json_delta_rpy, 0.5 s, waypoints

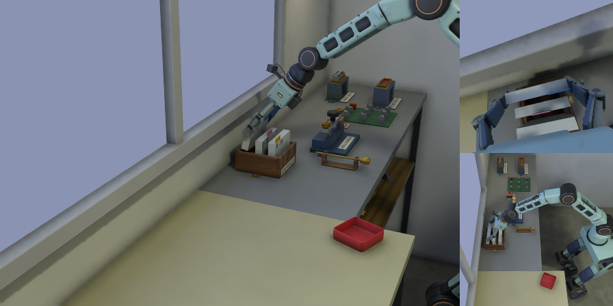R 736 -244 921, 59 -12 -80, -27 -96 -6, 124. Base. Camera 513 1439 1551, 16 -91 -39, -98 -17 0

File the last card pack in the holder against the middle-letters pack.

{"arm": {"position": {"x": -4.5, "y": 2.2, "z": -10.0}, "rotation": {"roll": -3.2, "pitch": 1.2, "yaw": 0.0}, "grip": 0.84}}
